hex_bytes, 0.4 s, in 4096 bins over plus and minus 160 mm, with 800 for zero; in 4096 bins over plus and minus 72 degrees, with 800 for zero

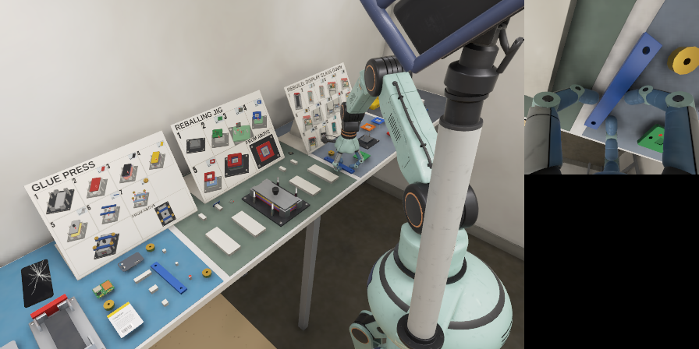R 323 839 1180, 0 100 0, 73 0 68, 40, tips 0 -28 133, 24 14 132, -25 14 132. Base. Camera 839, -1 59 80, 100 1 0

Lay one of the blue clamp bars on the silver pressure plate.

8B17FC7E0800800800B558008008007F97F07FD800800800800800800
